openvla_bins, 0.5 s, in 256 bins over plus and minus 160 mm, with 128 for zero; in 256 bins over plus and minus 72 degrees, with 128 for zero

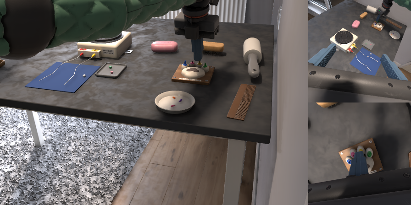R 125 -133 994, 12 77 63, 89 20 -41, 0. L -368 -333 933, 83 37 41, 15 56 -81, 110. Camera 444, -4 -86 -51

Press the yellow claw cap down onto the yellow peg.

128 135 131 128 128 128 0 128 128 128 128 128 128 255
